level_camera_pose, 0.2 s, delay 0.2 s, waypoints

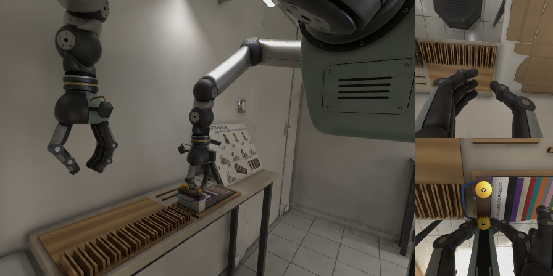R -17 259 647, 0 100 -1, 56 1 83, 19, tips 0 -19 144, 23 94 136, 0 17 146, -23 91 139. L -248 126 416, 1 100 0, -63 0 -78, 21, tips 0 20 144, 23 -19 147, 0 -19 147, -23 -18 146. Base. Camera 1166, 1 14 99, 100 -5 0
R496565412500600499556501583019t500500500i500500500m500500500r500500500 L438531354501600500437500422021t500500500i500500500m500500500r500500500 B500500500

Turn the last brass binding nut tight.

R496565412500600500597500523005t500522490i500491505m500465481r500499501
